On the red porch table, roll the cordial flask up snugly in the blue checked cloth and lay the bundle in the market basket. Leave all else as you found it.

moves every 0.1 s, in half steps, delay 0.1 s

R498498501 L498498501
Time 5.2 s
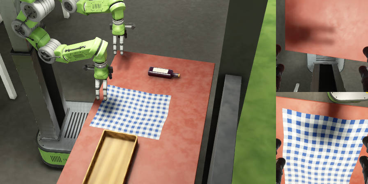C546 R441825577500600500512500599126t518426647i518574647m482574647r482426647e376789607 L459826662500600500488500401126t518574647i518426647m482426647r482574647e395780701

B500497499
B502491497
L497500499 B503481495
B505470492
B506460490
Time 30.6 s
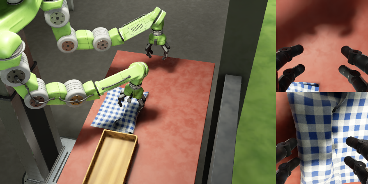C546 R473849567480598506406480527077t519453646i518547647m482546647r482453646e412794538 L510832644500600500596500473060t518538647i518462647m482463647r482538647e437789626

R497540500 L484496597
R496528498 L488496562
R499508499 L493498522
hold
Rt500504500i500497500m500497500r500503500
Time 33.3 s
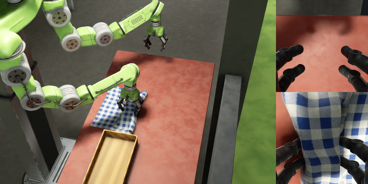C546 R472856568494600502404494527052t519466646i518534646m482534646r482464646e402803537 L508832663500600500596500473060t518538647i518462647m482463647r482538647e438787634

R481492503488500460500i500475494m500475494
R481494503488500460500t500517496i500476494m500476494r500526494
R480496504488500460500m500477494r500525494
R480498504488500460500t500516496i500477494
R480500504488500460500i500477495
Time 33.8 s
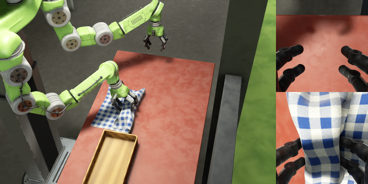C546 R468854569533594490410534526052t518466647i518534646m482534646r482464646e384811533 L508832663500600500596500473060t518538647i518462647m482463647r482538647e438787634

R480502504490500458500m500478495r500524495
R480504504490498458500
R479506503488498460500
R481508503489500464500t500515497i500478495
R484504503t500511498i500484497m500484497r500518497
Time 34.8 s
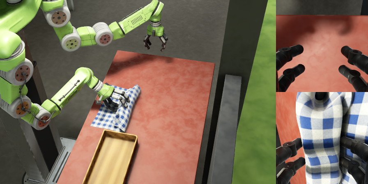C546 R461854571569569480433572519057t518463646i518536646m482535646r482463647e368817524 L508832663500600500596500473060t518538647i518462647m482463647r482538647e438787635

R477498504501500501500m500501500
R481498503501500504500
R493488501506500516500
R506480498510500529500
R513478497511500536500
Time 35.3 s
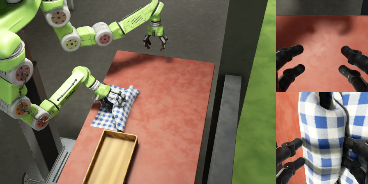C546 R456854572566573482429568520061t518462646i518538646m482538646r482462647e367817524 L508832663500600500596500473060t518538647i518462647m482463647r482538647e438787634

R514482495510500539500
R514488495510500539500
R512492495510500539500
R509496495510500539500
R507498496510500539500
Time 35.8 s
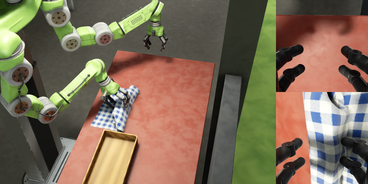C546 R459851572538592490411539525061t518462646i518538646m482538646r482462647e378812531 L508832663500600500596500473060t518538647i518462647m482463647r482538647e438787634

R507502496510500539500
R507502496510500539500t500503500i500497500m500497500r500503500
R506502495510500539500t500508500i500492500m500492500r500508500
R504500496512502538500t500512500i500488500m500488500r500512500
R504502496512502538500t500512500i500488500m500488500r500512500
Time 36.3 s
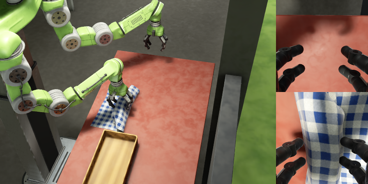C546 R461851571504600499404504527055t518465647i518536646m482536647r482464647e392806535 L508832663500600500596500473060t518538647i518462647m482463647r482538647e438787634

R503502497509500535500t500512500i500488500m500488500r500512500
R501500499506500522500t500502500i500499500m500498500r500502500
R499498499502500509500t500507498i500490497m500490497r500510497
Rt500513496i500481494m500481494r500519494
Rt500516495i500476493m500476492r500523492
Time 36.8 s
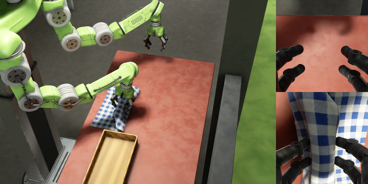C546 R461852571480598506406479527036t518475647i518527647m482527647r482474647e403800537 L508832663500600500596500473060t518538647i518462647m482463647r482538647e438787634

hold
hold
R490492501497500484500
R484484503491500468500i500477492
R486482502488500460500
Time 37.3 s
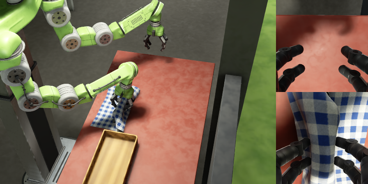C546 R461852571483598505405483527033t518476647i518525647m482526647r482474647e401801537 L508832663500600500596500473060t518538647i518462647m482463647r482538647e438787634

R494486500488500460500
R499492499490500461500i500479493
R501496499490500461500
R504498499490500461500
R503502497488500460500
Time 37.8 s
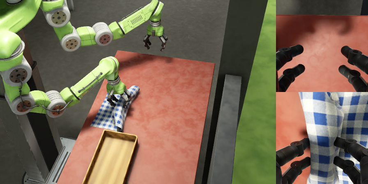C546 R461849571519598495406519527033t518475647i518525646m482526647r482474647e386808534 L508832663500600500596500473060t518538647i518462647m482463647r482538647e438787634

R501502499488500460500
R500504497490500458500
R503508497491500460500
R503514497490498461500
R499518499488500460500
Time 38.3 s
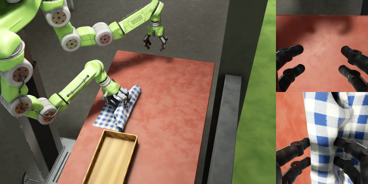C546 R463850571551585486419553524033t518476647i518525647m482526647r482475647e375814529 L508832663500600500596500473060t518538647i518462647m482463647r482538647e438787634

R493522498488500462500m500477493
R492520499t500511496i500485495m500483495r500516495
R493514498499500499500t500503498i500495498m500493498r500507498
R495510497501500507500t500493500i500507500m500506500r500494500
R495506497502500511500t500497500i500504500m500502500r500498500
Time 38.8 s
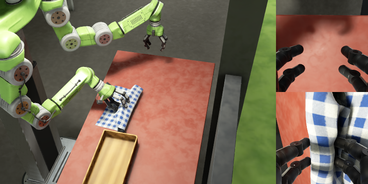C546 R463853571570569481433572519034t518475646i518524646m482526647r482474647e369817525 L508832663500600500596500473060t518538647i518462647m482463647r482538647e438787634

R496502498503500513500t500492500i500510500m500508500r500492500
R496496498503500516500t500497500i500505500m500504500r500497500
R497496497506500522500t500493500i500508500m500509500r500493500 L496496498
R501494499508500527500t500498500i500502500m500505500r500497500
R506494498508502530500t500493500i500506500m500510499r500492500
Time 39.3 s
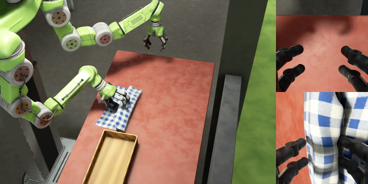C546 R462854571560578483425562521051t518467646i518534646m482535647r482468647e371816527 L508832663500600500596500473060t518538647i518462647m482463647r482538647e438787634

R507494496509500532500t500497500i500502500m500502500r500496500
R506496495509500535500t500492500i500507500m500505500r500492500
R506496498509500535500t500492500i500508500m500504500r500492500
R506500498511500536500i500507500
R506504498511500536500t500497500m500503500
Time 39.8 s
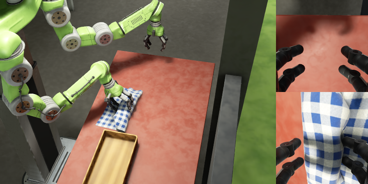C546 R463854570535593490410537525068t518457646i518542647m482543647r482458647e380812532 L508832663500600500596500473060t518538647i518462647m482463647r482538647e438787634

R507504496511500536500
R506504495511500536500t500501500i500499500m500499500r500501500
R506506495509500537500i500499500m500499500r500501500
R504506496510500539500t500503500i500497500m500497500r500503500
R506506498511500536500t500508500i500492500m500492500r500508500
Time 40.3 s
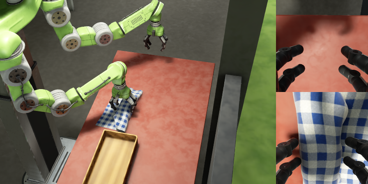C546 R464855570503600499404503527074t518455646i518545646m482544647r482455647e395806536 L508832663500600500596500473060t518538647i518462647m482463647r482538647e438787634

R503504497511500533500t500512500i500488500m500488500r500512500
R500502497506500522500t500512500i500488500m500488500r500512500
R499498499t500511500i500489500m500489500r500512500
Rt500505499i500491499m500492499r500508499
Rt500511497i500482496m500483496r500516496
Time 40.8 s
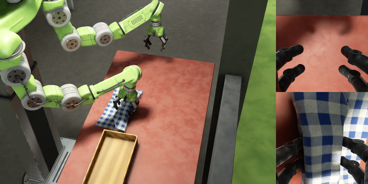C546 R465856570480598505406479527055t518465647i518536647m482535647r482464647e406801537 L508832663500600500596500473060t518538647i518462647m482463647r482538647e438787634

Rt500516496i500476494m500477494r500523494
Rm500477494
R494498500498500491500
R487494501494500476500
R481490503491500463500
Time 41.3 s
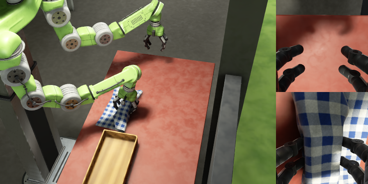C546 R465856570481598505406480527054t518465646i518535647m482534647r482465647e405801537 L508832663500600500596500473060t518538647i518462647m482463647r482538647e438787634

R477488504488500460500
R480488504488500460500
R481492503488500460500
R481494503488500460500
R480494504490500458500
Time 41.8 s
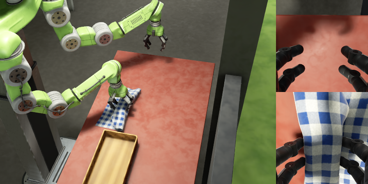C546 R461854571516599495405517527053t518466647i518535647m482534647r482465647e387809534 L508832663500600500596500473060t518538647i518462647m482463647r482538647e438787634

R480496504490500458500
R480498504488500460500
R480502504490500461500
R480504504488500460500
R480506504488500460500
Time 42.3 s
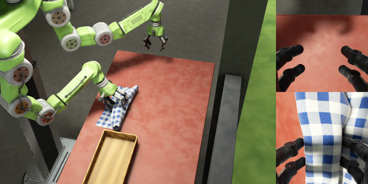C546 R458853572550585486418552523053t518466647i518535647m482534647r482465647e372815528 L508832663500600500596500473060t518538647i518462647m482463647r482538647e438787634

R481508503488500460500
R483508502493500471500t500514497i500480496m500481496r500520496
R483506502498498491500t500506499i500490498m500491498r500510498
R486504502501500504500t500499500i500501500m500501500r500500499
R486504502t500497500i500503500m500504500r500497500
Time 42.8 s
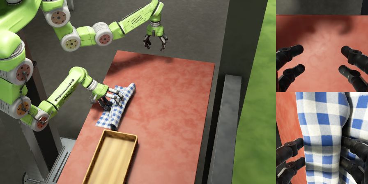C546 R454854573571568480435574519053t518465647i518535647m482534646r482465647e366817522 L508832663500600500596500473060t518538647i518462647m482463647r482538647e438787634

R481502503t500497500i500504500m500505500r500497500
R477502501500500503500
R476500503t500499500
R479500503
R489492502504500510500
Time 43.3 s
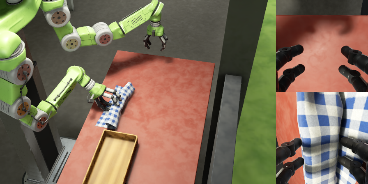C546 R450854574569570480433571519061t518461647i518538646m482538646r482461646e365817521 L508832663500600500596500473060t518538647i518462647m482463647r482538647e438787634

R501484499508500525500r500501500
R513478497511500536500t500501500
R514480495510500539500
R514486495510500539500
R512492495510500539500
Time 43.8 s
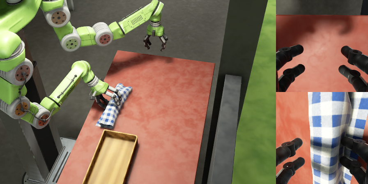C546 R450851574552584485419554523061t518462647i518538646m482538646r482461646e369815526 L508832663500600500596500473060t518538647i518462647m482463647r482538647e438787634

R512494495510500539500
R509498495512500538500i500499500
R507500496512500538500
R507502496510500539500i500499500m500499500
R507500496510500539500t500506500i500494500m500494500r500506500
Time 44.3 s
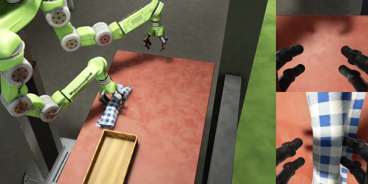C546 R452851574524597494407525526061t518462647i518539647m482538646r482461647e380811532 L508832663500600500596500473060t518538647i518462647m482463647r482538647e438787634

R506500498510500539500t500512500i500489500m500488500r500512500
R504502496511500536500t500512500i500488500m500488500r500512500
R504502496511500536500t500512500i500488500m500488500r500512500
R502500496508500527500i500488500m500488500r500511500
R500498497505502514500t500505500i500494500m500494500r500505500
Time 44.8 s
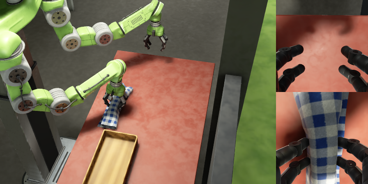C546 R453852573486599504405486527037t518475647i518528647m482528647r482474647e394804536 L508832663500600500596500473060t518538647i518462647m482463647r482538647e438787634

Rt500501499i500498499m500498499r500502499
R496500498500500500500t500508497i500489496m500489496r500510497
Rt500514496i500481494m500481494r500517495
Rt500517494i500475491m500475491r500523492
Rm500476492
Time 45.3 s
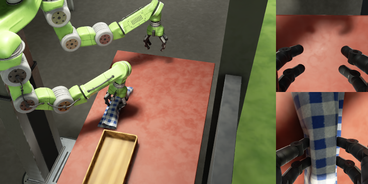C546 R453852573480598506406479527036t518475647i518527647m482527647r482476647e397802536 L508832663500600500596500473060t518538647i518462647m482463647r482538647e438787634

R497500500499500496500i500476492
R489492502495500483500
R481484503492500470500
R486484502490500461500e444520491
R497490500488500460500e450518489
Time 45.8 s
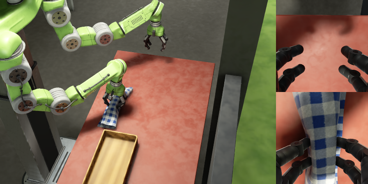C546 R452851574491600503404491527035t518476647i518527647m482527647r482476646e391805535 L508832663500600500596500473060t518538647i518462647m482463647r482538647e438787634

R501496499488500460500
R501496499490500461500
R501498499490500461500
R503502497490500461500
R503504497490500458500
